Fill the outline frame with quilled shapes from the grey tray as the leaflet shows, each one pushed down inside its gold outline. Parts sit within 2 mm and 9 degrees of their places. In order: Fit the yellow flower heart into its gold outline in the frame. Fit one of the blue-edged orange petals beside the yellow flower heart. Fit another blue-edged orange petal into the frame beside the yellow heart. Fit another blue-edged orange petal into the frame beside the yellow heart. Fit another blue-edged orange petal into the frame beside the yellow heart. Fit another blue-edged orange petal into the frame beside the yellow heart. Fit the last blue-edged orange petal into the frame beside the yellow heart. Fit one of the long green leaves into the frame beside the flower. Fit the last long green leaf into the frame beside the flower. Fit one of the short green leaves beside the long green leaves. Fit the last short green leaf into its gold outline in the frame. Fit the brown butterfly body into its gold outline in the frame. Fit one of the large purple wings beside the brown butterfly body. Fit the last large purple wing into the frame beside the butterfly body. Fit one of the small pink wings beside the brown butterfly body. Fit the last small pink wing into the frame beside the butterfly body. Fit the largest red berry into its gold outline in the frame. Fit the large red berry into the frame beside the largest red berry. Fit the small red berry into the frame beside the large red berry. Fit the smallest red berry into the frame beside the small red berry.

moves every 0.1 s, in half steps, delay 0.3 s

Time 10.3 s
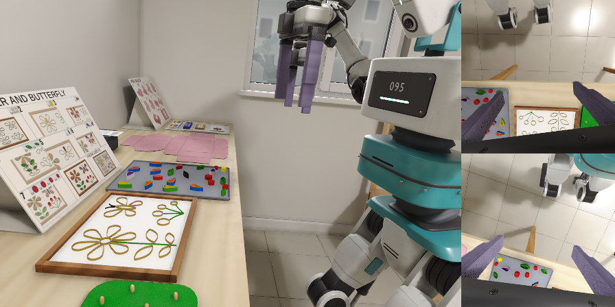C516 R554526474500600500517500401128e589449540 L534514406500600500517500402128e582459349

hold
B501500497
B502500491
B504500482
B506500472
L498500502 B508500463
R500500502 B510499455
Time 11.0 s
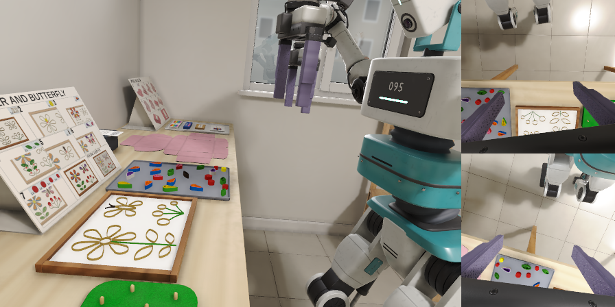C516 R554526476500600500514500401128e591449542 L532514409500600500515500401128e579459351

B512499447
L500500502 B513499440
B514499435
B515499430
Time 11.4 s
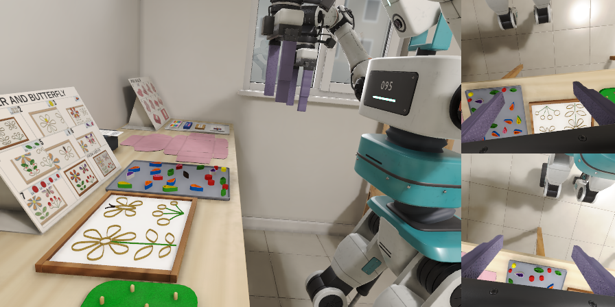C516 R556526488500600500501500400128e601449547 L525514423500600500501500400128e563459360

B516499426
B517499423
B517499422
B517499421
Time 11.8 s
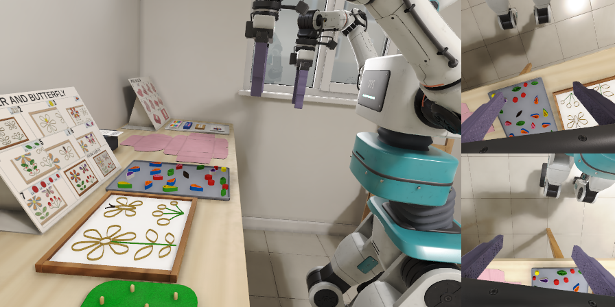C516 R562526504500600500479500402128e619449552 L518514448500600500480500402128e541459378

B517499421
B517499423
B516499426
B516499429
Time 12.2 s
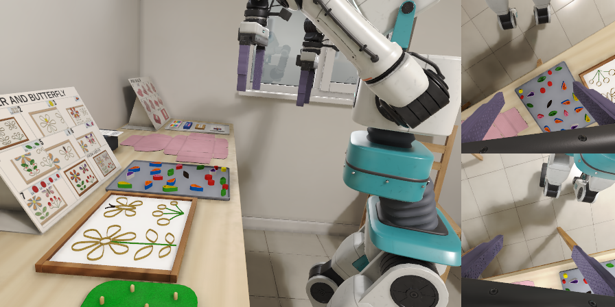C516 R573526520500600500456500410128e640449553 L516514477500600500456500410128e522459403

R502500500 B515499434
B513499440
R500500500 B511499447
B510500454
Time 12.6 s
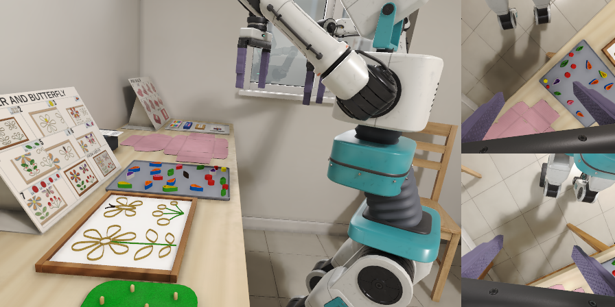C516 R586526533500600500437500422128e658449550 L521514503500600500438500422128e510459429

B508500462
B506500470
L500500498 B505500480
B503500489
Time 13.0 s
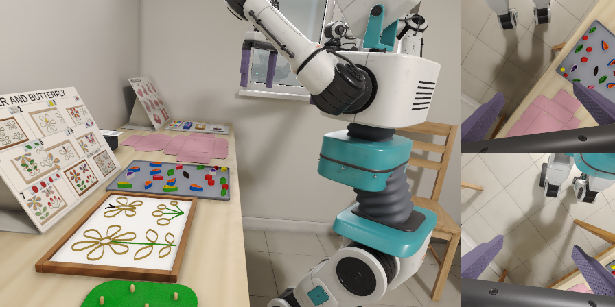C516 R596526539500600500427500432128e670449546 L527514519500600500427500432128e506459448

R496500499
hold
hold
hold
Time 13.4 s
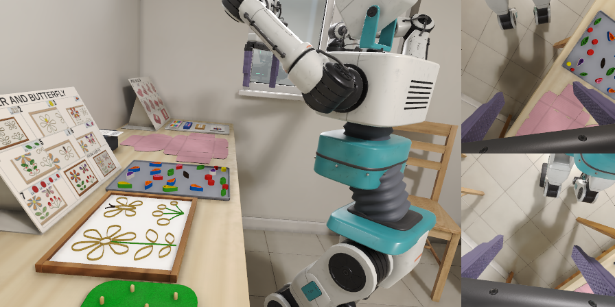C516 R598526541500600500424500435128e673449544 L529515523500600500424500435128e505459453

hold
L486526488500496500460
L473556475500490500460
L462584469500484500460
L457602467500480500460e457534463
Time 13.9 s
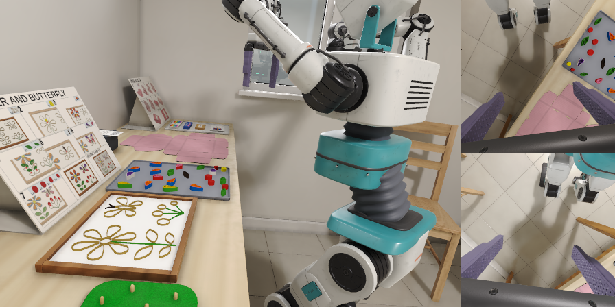C516 R598526540500600500424500435128e673449544 L529515523500600500424500435128e503460451

L457608465500478500460e461534463
L459608465500476500460e463538466
L459610465500476500460e466542470
L459610465500476500467e468544474
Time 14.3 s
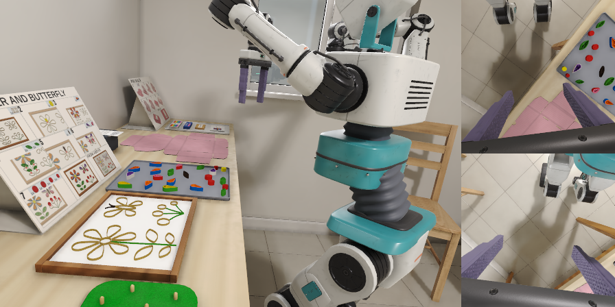C516 R598526540500600500424500435128e673449544 L520535516500600500434500425088e494467444

L459610467500476500500e473544477
L462610469500478500500e475546479
L466598472500480500500e480542484
L471582476500480500500e487532490
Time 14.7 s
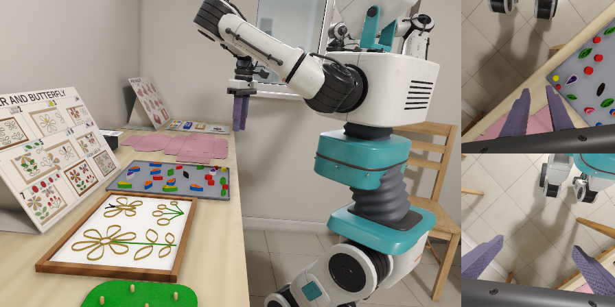C516 R598526540500600500424500435128e673449544 L511560508500600500449500414025e487477438

L480560482500484500500
L489540489500490500500
L495518495
L498504498
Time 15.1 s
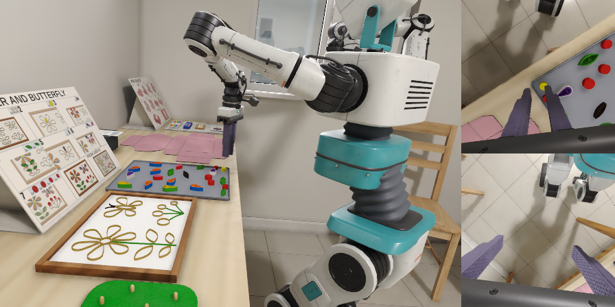C516 R598526540500600500424500435128e673449544 L504580502501600500463500407025e484484436

hold
hold
L500512502
L500524500
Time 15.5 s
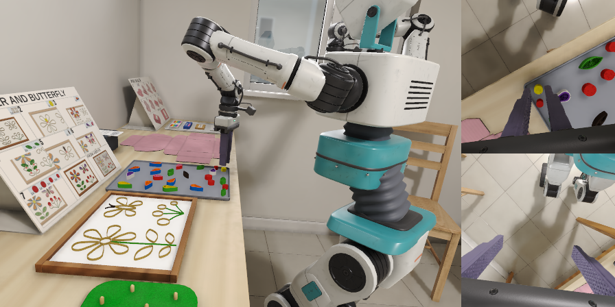C516 R598526540500600500424500435128e673449544 L503584501501600500466500406025e483486435

L500524500
L500516500
L500508500
hold
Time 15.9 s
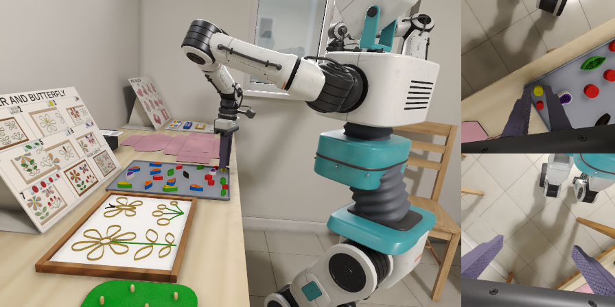C516 R598526540500600500424500435128e673449544 L503588501501600500466500406025e483488436

hold
L500500500500500500490
hold
hold
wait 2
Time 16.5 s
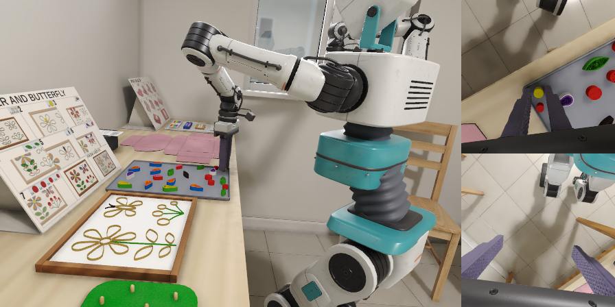C516 R598526540500600500424500435128e673449544 L503589501500600500466500406025e483488437

hold
L500486500
L497472496
L489468475500494500500
L477470451500488500500
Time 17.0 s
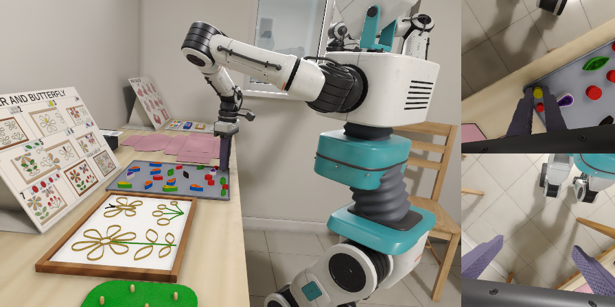C516 R598526540500600500424500435128e673449544 L503588501500600500466500406017e483488436

L464474424500482500500e488508405
L455478405500476500500e490524380
L452484397500474500500e499538371
L452488393498472500500
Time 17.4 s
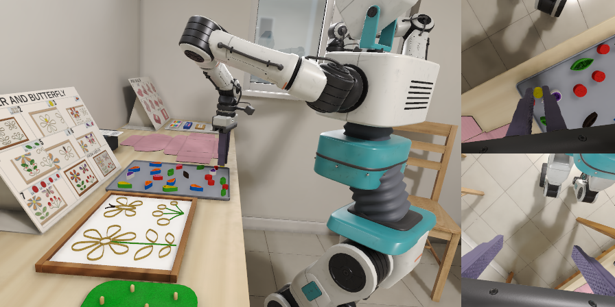C516 R598526540500600500424500435128e673449544 L499581494500600500471500404017e481487422

L450492394498472500500
L450494396498472500500
L450496394498472500500
L450496392498474500500
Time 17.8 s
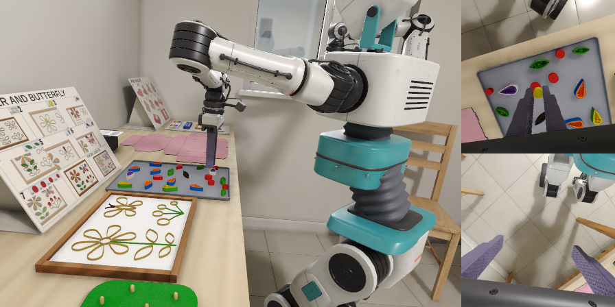C516 R598526540500600500424500435128e673449544 L489578471500600501492501400017e484495393

L450498394496474501500
L450500394496472501500
L450500394498472500500
L450502392498472500500
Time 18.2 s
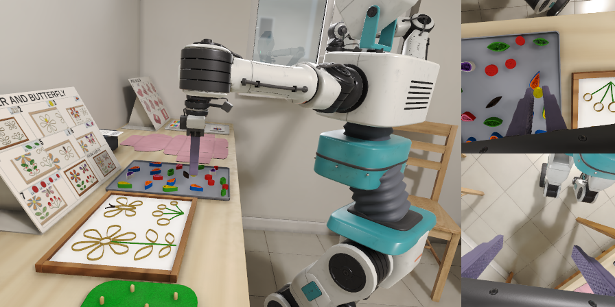C516 R598526540500600500424500435128e673449544 L478577447500600502512501401017e495507371

L450504392496472501500
L448504394496472501500
L448504394498472500500e539522475
L450508392498474500500e532520482
